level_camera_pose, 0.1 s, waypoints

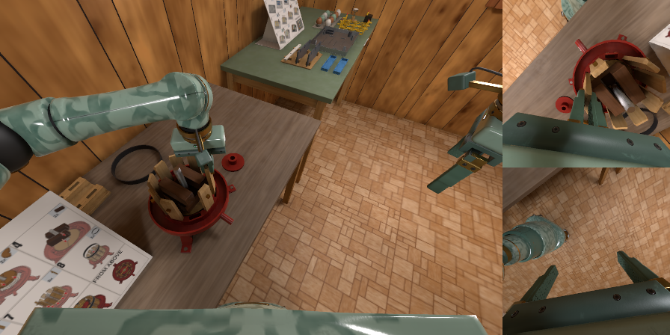R 376 306 234, -1 100 1, 72 0 69, 110. L -114 419 319, 1 100 0, -99 1 -10, 9. Base. Camera 630, 0 80 61, 100 0 0
R594577308499600501572500569110 L471605330501600500401501490009 B500500500

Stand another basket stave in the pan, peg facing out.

R594577308499600501572500570110 L471609330500600501400500491000
